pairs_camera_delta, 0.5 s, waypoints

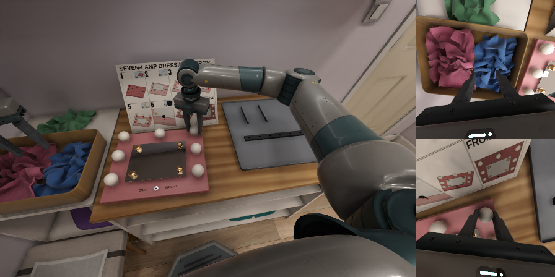R -62 -40 711, 0 65 76, 95 25 -21, 42. L -570 33 518, 0 65 76, 90 -33 29, 60. Base. Head -19 49. Camera 571, 0 -65 -76

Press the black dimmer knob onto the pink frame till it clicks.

R: position x=+0 y=-1 z=-1 rotation rx=+0.0 ry=+0.1 rz=+0.0 grip=+16 | L: position x=+0 y=+0 z=+0 | base forward=+0 left=+0 turn_left=+0.0
